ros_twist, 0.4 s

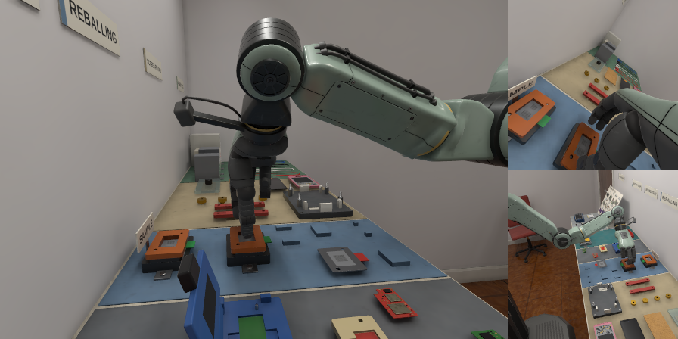R 687 -127 63, 2 0 -100, -11 -99 0, 59, tips 20 17 149, 30 96 150, 8 95 150, -13 49 79. Base. Camera 763 299 234, -21 -96 -20, -98 22 -2

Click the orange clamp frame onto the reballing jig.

twist: {linear: {x: -0.035, y: 0.007, z: 0.103}, angular: {x: -0.13, y: -0.56, z: 0.00}}
gripper: {position: 0.089}
thumb: {thumb_x: -0.001, thumb_y: -0.035, thumb_z: -0.001}
index: {index_x: 0.000, index_y: 0.033, index_z: -0.001}
middle: {middle_x: 0.000, middle_y: 0.031, middle_z: -0.001}
ring: {ring_x: 0.000, ring_y: 0.000, ring_z: 0.000}
cmd_vel: {linear: {x: 0.000, y: 0.000}, angular: {z: 0.000}}
